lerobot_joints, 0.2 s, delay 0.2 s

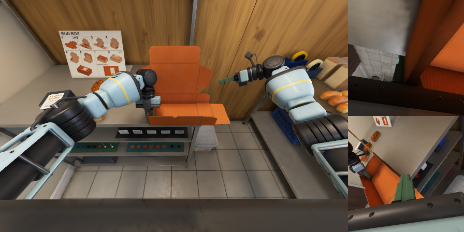R joints 92 29 -37 43 100 -76 -43, 716 -251 964, 32 79 -53, 74 -55 -38, 0. L joints 100 11 -77 51 86 -107 40, 553 122 847, -41 1 -91, 0 -100 -1, 9. Torso joints 413. Base. Head 0 50. Camera 185 -1 1315, 64 0 -77, 0 -100 0
{"right_j1.pos": 91.9, "right_j2.pos": 28.9, "right_j3.pos": -37.3, "right_j4.pos": 43.5, "right_j5.pos": 99.7, "right_j6.pos": -76.1, "right_j7.pos": -43.3, "right_grip.pos": 0, "left_j1.pos": 99.7, "left_j2.pos": 11.3, "left_j3.pos": -76.8, "left_j4.pos": 51.2, "left_j5.pos": 86.4, "left_j6.pos": -106.9, "left_j7.pos": 40.4, "left_grip.pos": 8, "t1.pos": 412.8, "forward.pos": 0.0, "left.pos": 0.0, "turn_left.pos": 0.0, "pan.pos": -0.1, "tilt.pos": 50.1}

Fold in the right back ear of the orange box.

{"right_j1.pos": 86.3, "right_j2.pos": 29.5, "right_j3.pos": -37.5, "right_j4.pos": 47.0, "right_j5.pos": 97.8, "right_j6.pos": -68.6, "right_j7.pos": -13.5, "right_grip.pos": 0, "left_j1.pos": 99.4, "left_j2.pos": 8.6, "left_j3.pos": -77.5, "left_j4.pos": 44.6, "left_j5.pos": 87.1, "left_j6.pos": -108.8, "left_j7.pos": 37.4, "left_grip.pos": 6, "t1.pos": 412.3, "forward.pos": -0.1, "left.pos": 0.0, "turn_left.pos": 0.0, "pan.pos": 0.1, "tilt.pos": 50.0}
